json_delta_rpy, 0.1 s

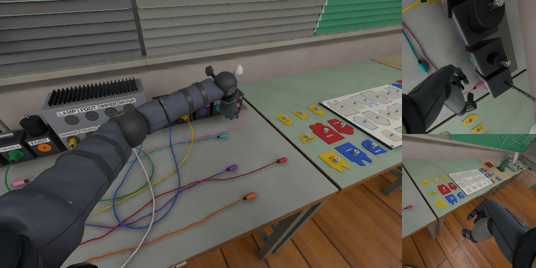R 431 -381 1090, 8 24 -97, 94 -34 -1, 13, tips 15 27 125, 15 67 126, 7 43 74, -10 40 66, -22 39 60. L 780 104 872, 81 -44 -38, 18 -43 88, 13, tips 17 -27 107, 18 -67 108, 6 -43 74, -10 -40 66, -21 -39 60. Base. Head 20 43. Camera 129 28 1296, 69 25 -68, 34 -94 0

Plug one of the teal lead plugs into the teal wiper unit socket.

{"left": {"position": {"x": -6.8, "y": 0.5, "z": 1.2}, "rotation": {"roll": 2.8, "pitch": -0.5, "yaw": -3.0}, "grip": 0.14}}
